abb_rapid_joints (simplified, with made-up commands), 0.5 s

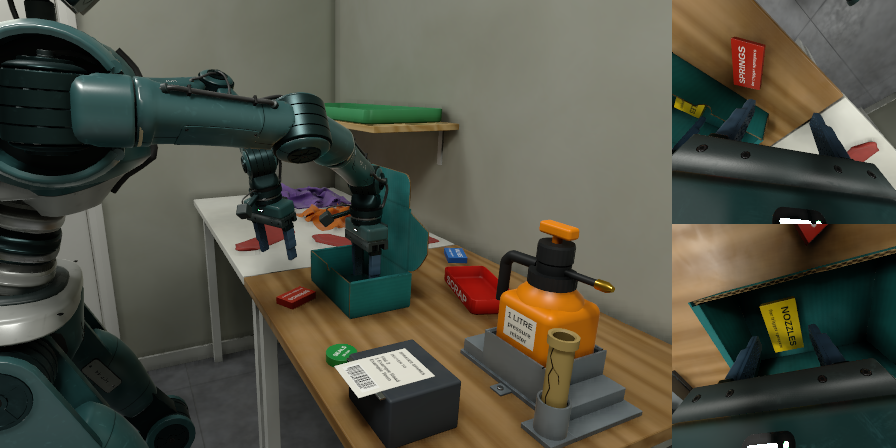R joints 85 -5 -123 44 111 -64 46, 563 -3 57, 1 0 -100, -1 100 0, 66. L joints 95 29 -120 115 71 -68 119, 404 122 98, 18 10 -98, -47 88 0, 77. Torso joints 409. Base. Camera 129 -842 442, 38 88 -28, 92 -40 0
T_ROB_R: MoveAbsJ [85.3,-5.1,-122.9,44.1,110.6,-64.2,45.7], v10, fine, tool0;
T_ROB_R: g_MoveTo 66.1;
T_ROB_L: MoveAbsJ [95.3,29.5,-120.1,114.8,70.7,-68.4,118.7], v10, fine, tool0;
T_ROB_L: g_MoveTo 77.0;
Set_torso [408.9];
Set_base [0.0,0.0,0.0];

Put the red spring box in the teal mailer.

T_ROB_R: MoveAbsJ [100.7,11.8,-125.5,79.4,104.4,-58.5,61.1], v300, fine, tool0;
T_ROB_R: g_MoveTo 73.3;
T_ROB_L: MoveAbsJ [93.9,25.8,-118.8,111.7,71.4,-69.0,119.4], v50, fine, tool0;
Set_base [0.0,-0.1,0.0];
